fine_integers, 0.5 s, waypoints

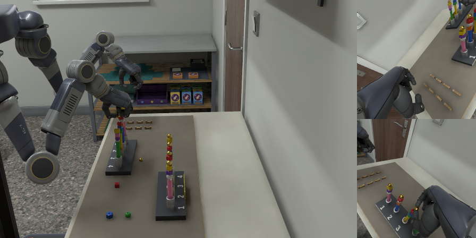R 417 -26 938, -9 23 -97, 94 35 0, 2, tips 18 34 106, 18 57 108, 7 44 67, -10 42 60, -22 40 54. L 420 322 920, 0 0 -100, -93 37 0, 14, tips 17 -27 107, 17 -67 107, 7 -43 74, -10 -40 66, -22 -39 60. Base. Camera 631 -1271 1462, -1 92 -39, 100 0 -3
41699,-2585,93818,-16710,-24106,-2037,221,1776,3352,10635,1837,5712,10823,679,4433,6717,-981,4150,5993,-2174,4049,5446,41976,32242,91959,17637,-25963,-27,1387,1739,-2652,10663,1741,-6745,10737,652,-4333,7388,-968,-4023,6561,-2152,-3882,5966,0,0,0

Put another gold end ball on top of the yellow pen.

41928,-2468,92608,-16708,-24103,-2041,29,1777,3452,10541,1870,5351,10647,677,4439,6649,-985,4153,5992,-2108,4045,5370,41988,32219,91961,17639,-25967,-38,1437,1736,-2659,10661,1739,-6749,10732,653,-4334,7399,-967,-4022,6572,-2135,-3885,5974,-15,16,-2
